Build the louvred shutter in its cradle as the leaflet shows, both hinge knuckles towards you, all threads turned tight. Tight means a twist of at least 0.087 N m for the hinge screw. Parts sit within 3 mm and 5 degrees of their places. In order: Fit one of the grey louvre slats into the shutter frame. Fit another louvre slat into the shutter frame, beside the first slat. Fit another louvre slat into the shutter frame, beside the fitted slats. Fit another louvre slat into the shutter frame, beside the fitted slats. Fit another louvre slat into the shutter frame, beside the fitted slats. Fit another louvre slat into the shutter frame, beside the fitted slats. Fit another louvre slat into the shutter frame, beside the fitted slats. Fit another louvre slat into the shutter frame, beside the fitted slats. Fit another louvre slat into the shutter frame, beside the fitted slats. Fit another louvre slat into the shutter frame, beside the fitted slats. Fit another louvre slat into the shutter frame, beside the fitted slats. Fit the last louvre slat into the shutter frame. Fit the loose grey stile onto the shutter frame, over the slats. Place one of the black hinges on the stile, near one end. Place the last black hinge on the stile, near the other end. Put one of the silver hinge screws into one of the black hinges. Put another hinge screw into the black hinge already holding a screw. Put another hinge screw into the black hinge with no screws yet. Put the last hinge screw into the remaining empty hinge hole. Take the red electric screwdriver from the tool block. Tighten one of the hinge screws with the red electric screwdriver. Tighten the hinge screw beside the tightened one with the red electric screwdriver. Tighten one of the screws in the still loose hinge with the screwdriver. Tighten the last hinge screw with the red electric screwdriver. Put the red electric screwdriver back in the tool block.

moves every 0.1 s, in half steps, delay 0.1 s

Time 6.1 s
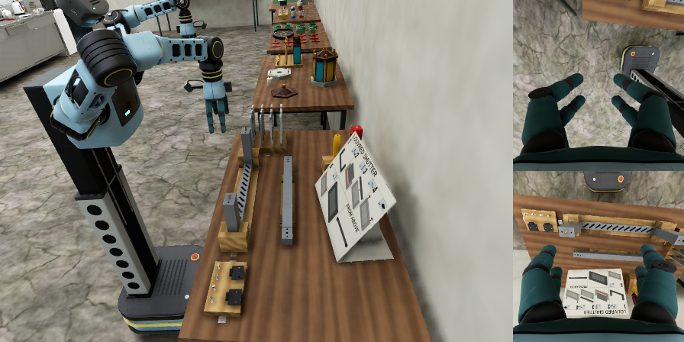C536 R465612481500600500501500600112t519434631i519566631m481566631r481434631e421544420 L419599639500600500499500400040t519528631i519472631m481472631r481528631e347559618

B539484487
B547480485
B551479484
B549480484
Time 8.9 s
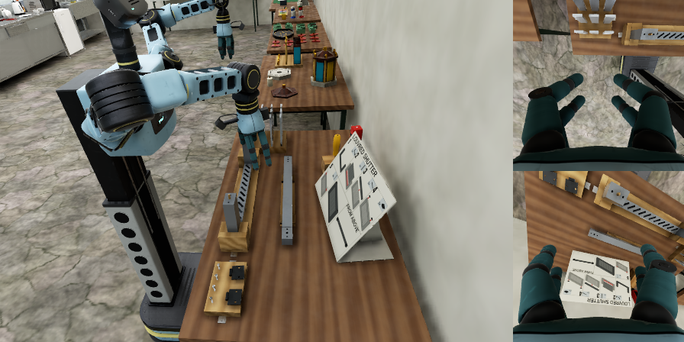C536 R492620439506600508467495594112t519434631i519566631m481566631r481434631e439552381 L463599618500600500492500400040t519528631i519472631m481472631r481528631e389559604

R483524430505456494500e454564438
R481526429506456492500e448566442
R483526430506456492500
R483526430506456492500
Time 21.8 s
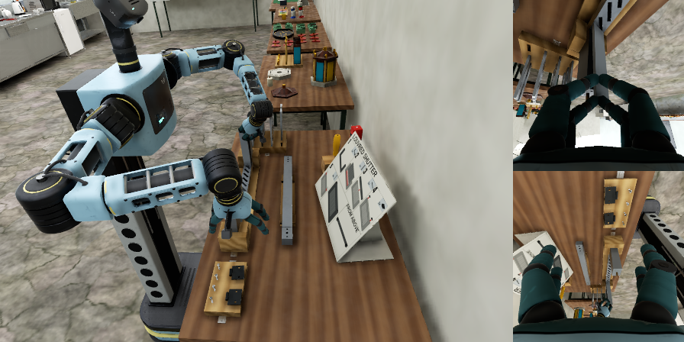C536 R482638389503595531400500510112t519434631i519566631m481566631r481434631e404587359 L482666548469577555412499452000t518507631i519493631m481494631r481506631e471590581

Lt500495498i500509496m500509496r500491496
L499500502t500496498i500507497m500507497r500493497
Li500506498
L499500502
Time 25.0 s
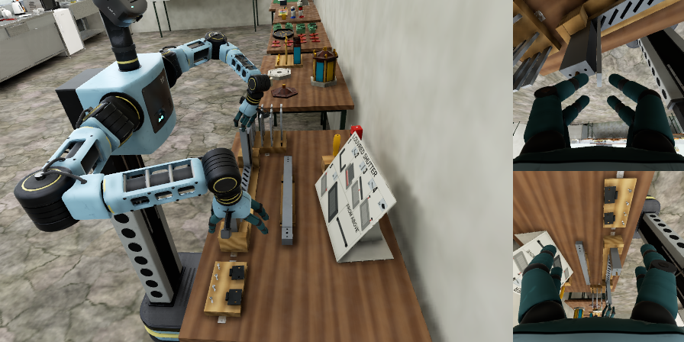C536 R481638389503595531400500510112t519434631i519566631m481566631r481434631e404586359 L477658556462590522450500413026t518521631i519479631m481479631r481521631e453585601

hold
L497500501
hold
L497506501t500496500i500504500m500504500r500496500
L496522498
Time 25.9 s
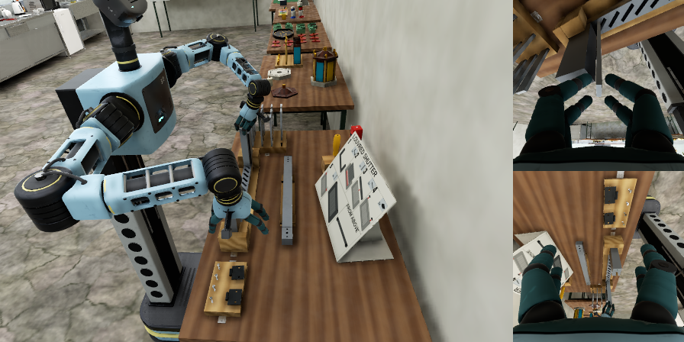C536 R481638389503595531400500510112t519434631i519566631m481566631r481434631e404586359 L476663556461590522451500413015t518516631i519484631m481484631r481517631e454586600

L497510501t500496500i500504500m500504500r500496500
Lt500496500i500504500m500504500r500496500
Lt500496500i500504500m500504500r500496500
Lt500501500i500499500m500504500r500496500
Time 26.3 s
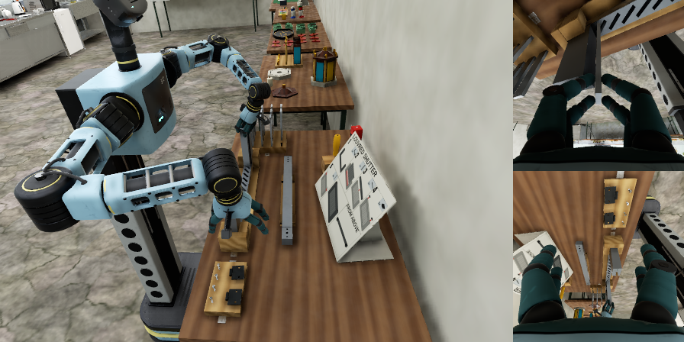C536 R481638389503595531400500510112t519434631i519566631m481566631r481434631e404586359 L476666556461590522451500413006t518511631i519489631m481489631r481512631e454587600

L498494499t500499500i500501500m500501500r500499500e503492499
L499482493t500494497i500509496m500508496r500492496e506490496
L501474485500506500500t500489496i500516493m500515493r500485493e512488488
L501474479503518504500t500488494i500519490m500519490r500482490e526490477
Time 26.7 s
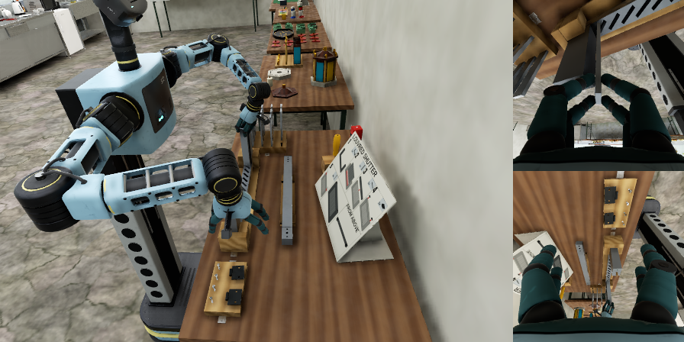C536 R481638389503595531400500510112t519434631i519566631m481566631r481434631e404586359 L476665556462590522451500413005t518510631i519489631m481490631r481511631e454586600

L503478475505530507500r500483491
L506484474509538509500i500518491
L507486472509540509500
L509488473509540509500
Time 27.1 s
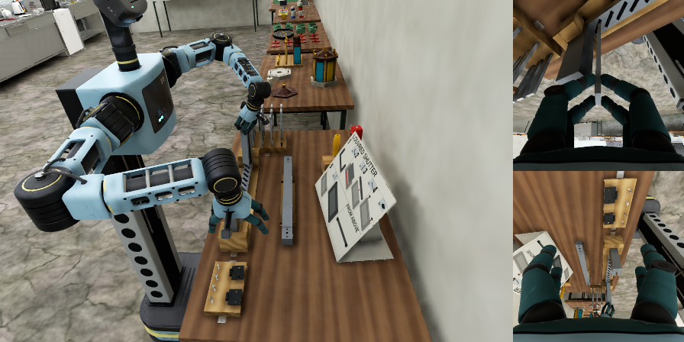C536 R481638389503595531400500510112t519434631i519566631m481566631r481434631e404586359 L477661552463588530439501421002t519509630i519490630m481491630r481509630e459585596

L509488473508540511500
L508488475508540511500
L506494478507534508500
L505510494505522504500
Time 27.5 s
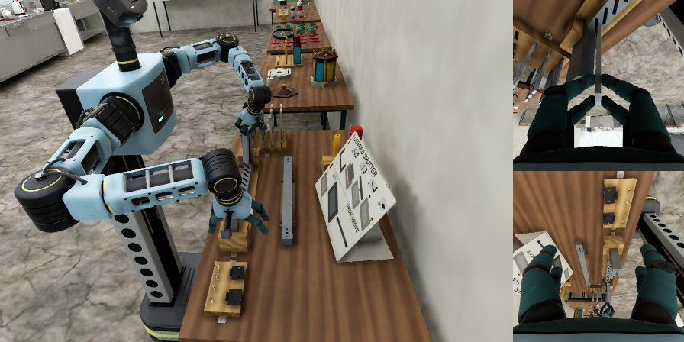C536 R481638389503595531400500510112t519434631i519566631m481566631r481434631e404586359 L479659547467583544420500440002t519509630i519490630m481491630r481509630e468584586

L505524504
hold
L499512506
hold
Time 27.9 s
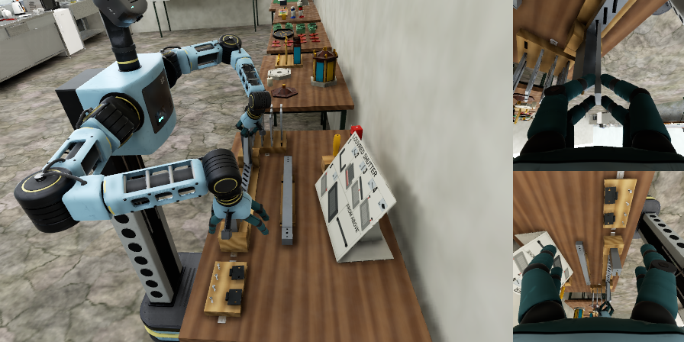C536 R481638389503595531400500510112t519434631i519566631m481566631r481434631e404586359 L480661547469582548416500446002t519509630i519490630m481491630r481509630e469585585

hold
hold
L498506508
L498514513
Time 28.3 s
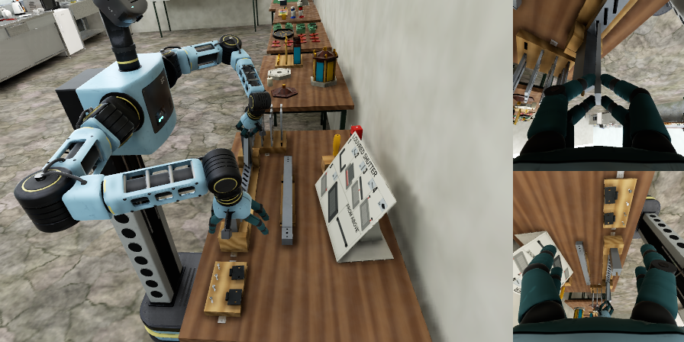C536 R481638389503595531400500510112t519434631i519566631m481566631r481434631e404586359 L480662547469582548416500446002t519509630i519490630m481491630r481509630e469586585

L498518513
L498516508501500498500
hold
hold
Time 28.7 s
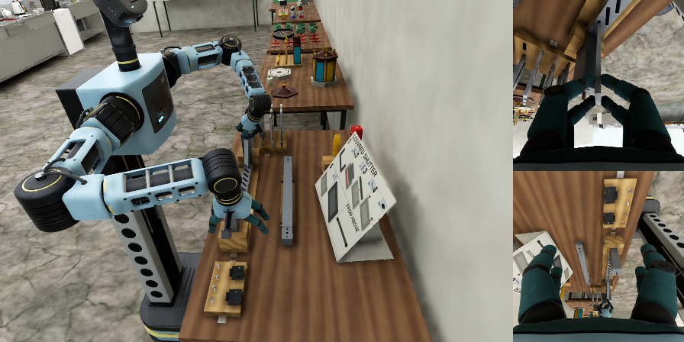C536 R481638389503595531400500510112t519434631i519566631m481566631r481434631e404586359 L480665548469582548416500446002t519509630i519490630m481491630r481509630e468587585

hold
L497500501
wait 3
L499504502
L499508502
L501510498
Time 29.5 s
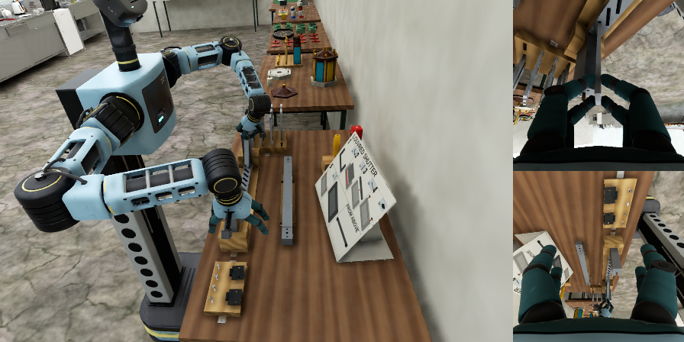C536 R481638389503595531400500510112t519434631i519566631m481566631r481434631e404586359 L480665548469582548416500446002t519509630i519490630m481491630r481509630e468587585

L499510497
L497508501496500498500e499498502
L492506512492500494500e487494518
L483506527485500490500e463492549
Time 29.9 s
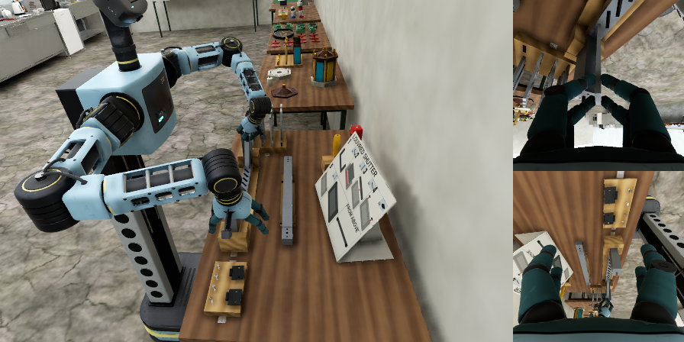C536 R481638389503595531400500510112t519434631i519566631m481566631r481434631e404586359 L481667548469582548416500446002t519509630i519490630m481491630r481509630e469588584

L475508539480500486500e446492567
L477508533483500490500
L486504520
L495500506496500498500
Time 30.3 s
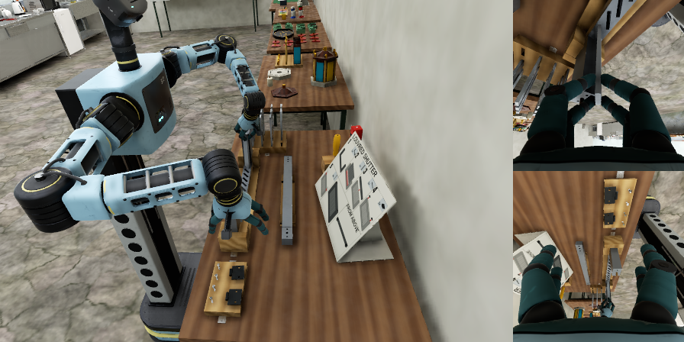C536 R481638389503595531400500510112t519434631i519566631m481566631r481434631e404586359 L478668553475588540416501446002t519509630i519490630m481491630r481509630e462586593

hold
hold
L494502504498500499500t500492497i500514494m500513494r500488495
L490506506496500498500t500497499i500505498m500505498r500496498
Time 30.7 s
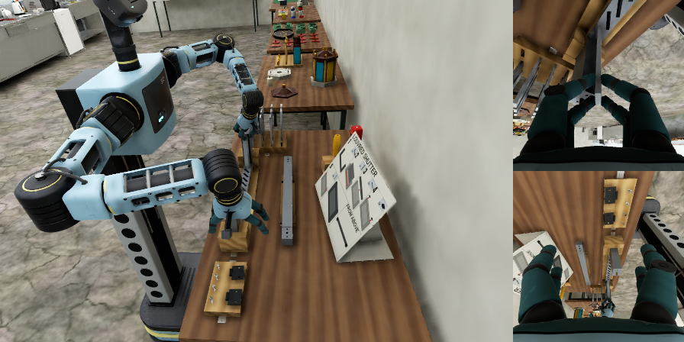C536 R482638389503595531400500510112t519434631i519566631m481566631r481434631e404586359 L477668553476589538416500446002t519509630i519490630m481491630r481509630e460586594

L490506506t500501500i500499500m500499500r500501500
L493502505t500503500i500497500m500497500r500503500
L496476503t500505500i500495500m500495500r500504500
L500448504t500511500i500489500m500489500r500511500
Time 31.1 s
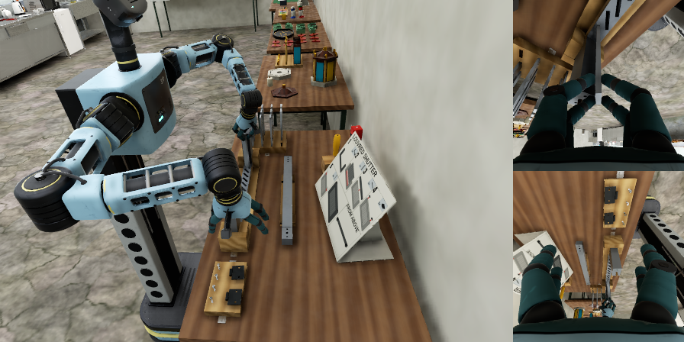C536 R481638389503595531400500510112t519434631i519566631m481566631r481434631e404586359 L476669554476590537416500446006t519511630i519488631m481489631r481512630e459587596

L512430521500506500500i500491500r500509500
L527430542500514500500m500493500
L543454567500526500500
L555478584500536500500m500499500
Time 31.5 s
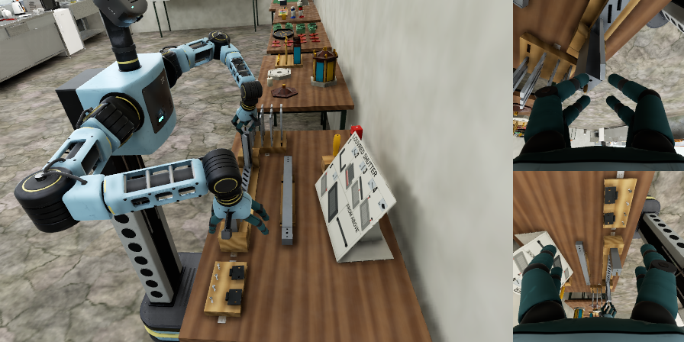C536 R481638389503595531400500510112t519434631i519566631m481566631r481434631e404586359 L478660557478590537414500448026t519521630i519479631m481479631r481520630e455584599

L561498594502542501500
L565504596503544499500e468498520
L564506597503544499500e469498518
L564504597501546498500e470498517
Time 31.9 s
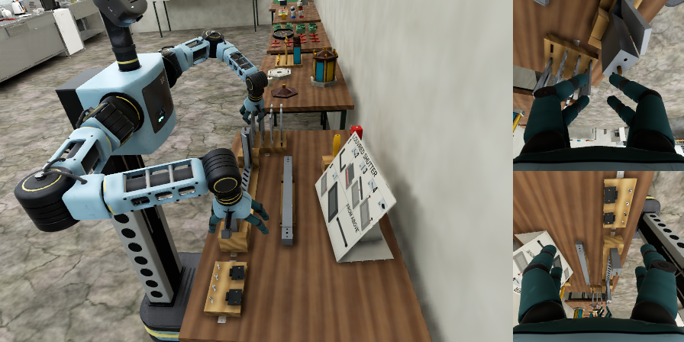C536 R481638389503595531400500510112t519434631i519566631m481566631r481434631e404586359 L489657571486590541405499469027t519522630i519478631m481478631r481521630e449583604

L564506597501546498500
L562508597501544498500
L558524597501540498500
L551538593501534498500
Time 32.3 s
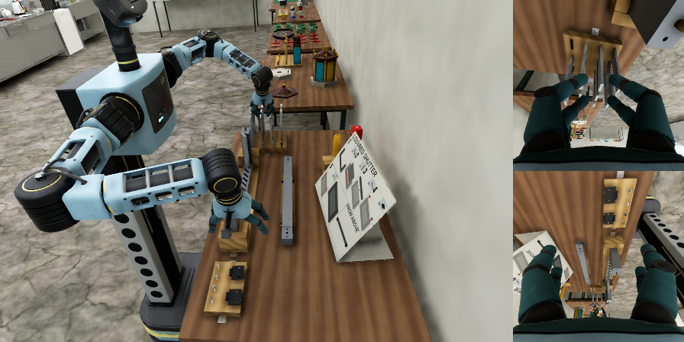C536 R481638389503595531400500510112t519434631i519566631m481566631r481434631e404586359 L500658588497590543400500494027t519522630i519478631m481478631r481521630e443583607

L536550577
L520550556501512498500
L507536532
hold
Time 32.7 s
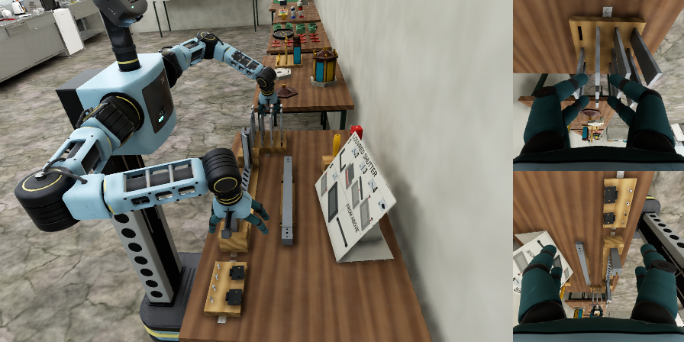C536 R481638389503595531400500510112t519434631i519566631m481566631r481434631e404586359 L507666601503590543400500509027t519522630i519478631m481478631r481521630e442585608

L498506504
hold
hold
L500516500t500496500i500504500m500504500r500497500
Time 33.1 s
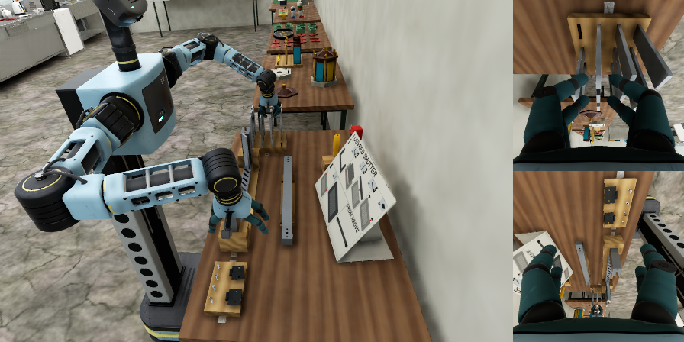C536 R481638389503595531400500510112t519434631i519566631m481566631r481434631e404586359 L508668603504590543400500510027t519522630i519478631m481478631r481521630e442586608

L499532497502498501500
L499538497t500496501m500504501r500497501
L499532497t500496501i500504501m500504501r500497501
L498520499t500496500i500504500m500505500r500496500
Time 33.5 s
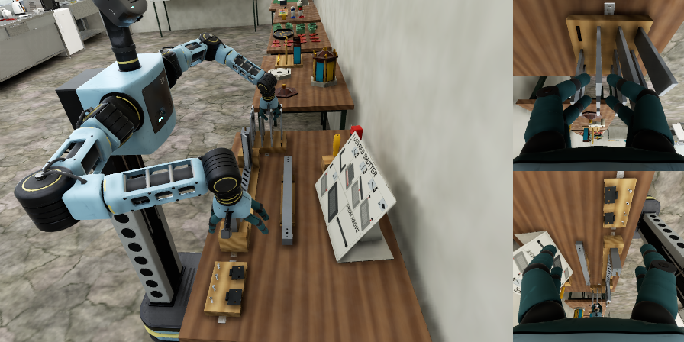C536 R481638389503595531400500510112t519434631i519566631m481566631r481434631e404586359 L508672603504590544400500509020t519518631i519482631m481482631r481519631e444587606

L497510501t500495500i500504500m500506500r500495500
L497504501t500495500i500505500m500506500r500495500
L497496501t500495500i500505500m500506500r500495500
L498470499t500495500i500505500m500506500r500495500
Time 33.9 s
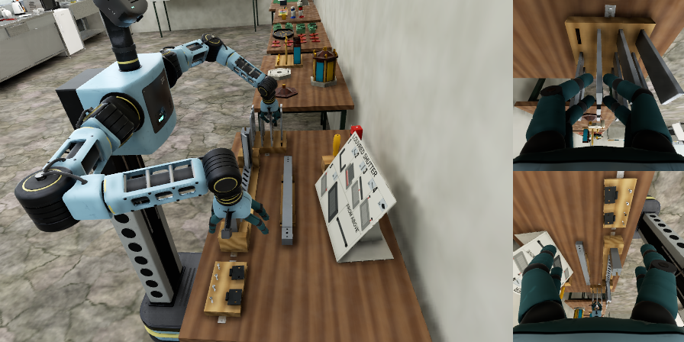C536 R481638389503595531400500510112t519434631i519566631m481566631r481434631e404586359 L508675603504590544400500509010t519513631i519486631m481487631r481514631e445587606

L498436499i500505500m500506500r500495500
L498400495t500499499i500501500m500502499r500499500
L494384486t500494497i500508496m500510495r500493496
L487398454500492500500t500489495i500515493m500516492r500485493
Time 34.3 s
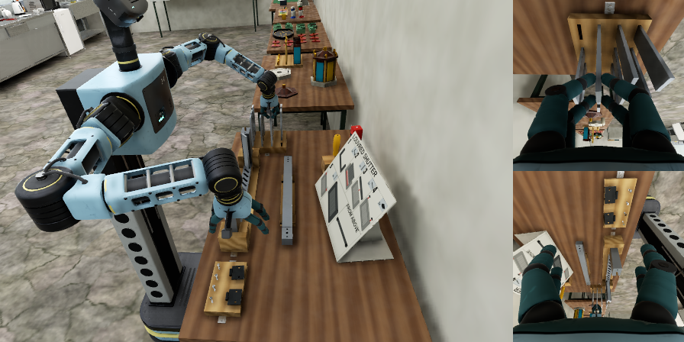C536 R482638389503595531400500510112t519434631i519566631m481566631r481434631e404586359 L508667603504590544400500509005t519511632i519489632m481490633r481511632e442586607

L481428420500482500500t500486494i500519490m500521489r500480490
L478464389502472501500t500487494m500519490
L475488372502468501500
L472502364502466501500m500520490r500482491
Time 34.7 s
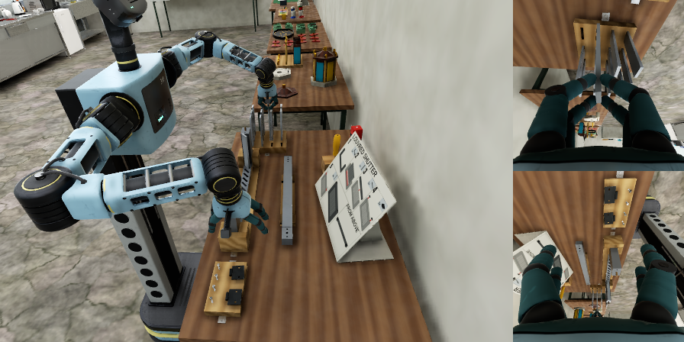C536 R481638389503595531400500510112t519434631i519566631m481566631r481434631e404586359 L505653592501590544400501501002t519509631i519490631m481491631r481510631e442584607

L470506364500464500500e579490447
L468506363497464501500e581490437
L468506365497464501500
L468508363497464501500
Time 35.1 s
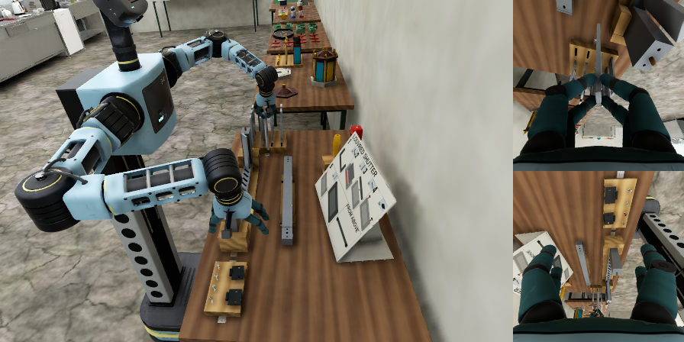C536 R481638389503595531400500510112t519434631i519566631m481566631r481434631e404586359 L501653569492589544402501481002t519509631i519490631m481492631r481510631e455582599

L470508364500464500500
L470508364500464500500
L468508367498466499500e560508413
Re503498499 L462508382497468501500e547510425
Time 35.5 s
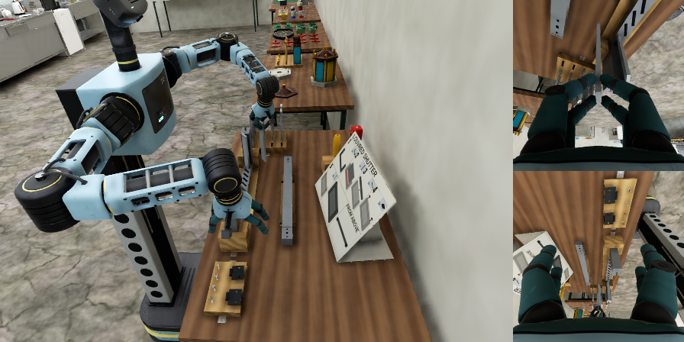C536 R481638389503595531400500510112t519434631i519566631m481566631r481434631e404586359 L496654546483589542408501461002t519509631i519490631m481492631r481510631e468583586

L449508407496472500500
L436508467493480497500
L423512527488490492500
L417512580487496489500
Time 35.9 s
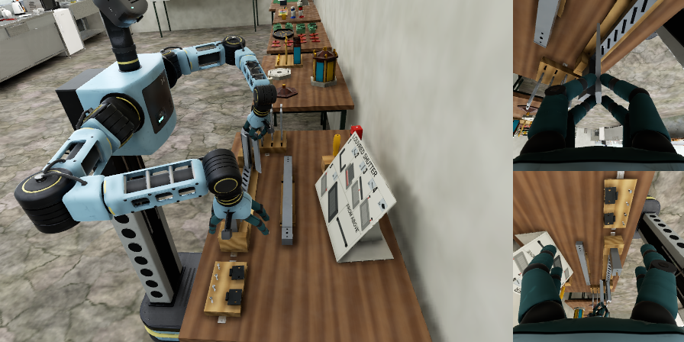C536 R482639389503595531400500510112t519434631i519566631m481566631r481434631e404586359 L489655529477590537415501447002t519509631i519490631m481492631r481510631e473584577

L415510603485500490500
L422508602485500490500
L432508590486500491500
L459518558
